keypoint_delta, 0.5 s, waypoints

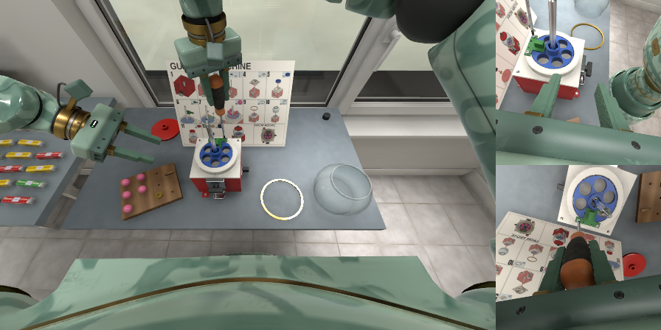R -71 258 338, -1 100 1, -87 0 -49, 29. L -228 320 230, 80 60 -1, -1 0 -100, 46. Base. Head 0 60. Camera 556, 0 86 50, 100 0 0

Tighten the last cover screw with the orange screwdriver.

R501500503453500514544501484 L500500500 B500500500
